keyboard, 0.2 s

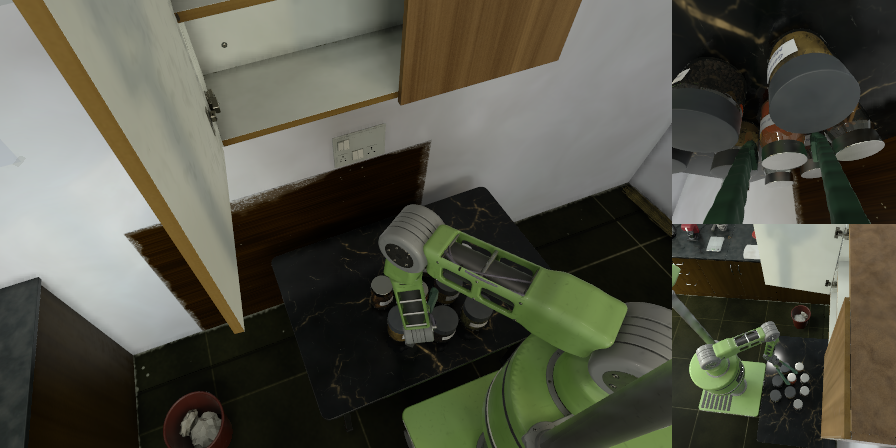R 194 1318 672, 13 70 70, -98 0 18, 94. Camera 2066, -5 80 59, 100 6 0

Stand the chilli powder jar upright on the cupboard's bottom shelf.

> f5 w2 x27
